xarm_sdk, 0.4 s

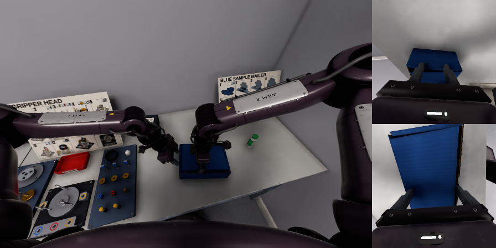R 388 -61 96, 10 0 -100, -99 -2 -10, 110. L 395 41 84, 1 -43 -90, 100 2 0, 50. Base. Head 0 49. Camera 131 2 626, 66 0 -75, 0 -100 0
right.set_servo_cartesian([388.0, -60.9, 96.3, -174.4, 0.0, -88.8])
right.set_gripper_position(850)
left.set_servo_cartesian([394.9, 41.4, 84.2, -179.9, 25.5, 91.4])
left.set_gripper_position(385)
base.move(0.0, 0.0, 0.0)
head.move(0.0, 48.8)

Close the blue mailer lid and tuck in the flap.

right.set_servo_cartesian([394.3, -61.2, 118.6, -172.1, -0.1, -88.7])
right.set_gripper_position(848)
left.set_servo_cartesian([394.9, 41.9, 76.7, -179.7, 24.7, 91.5])
left.set_gripper_position(386)
base.move(0.1, -0.1, 0.0)
head.move(0.0, 48.7)
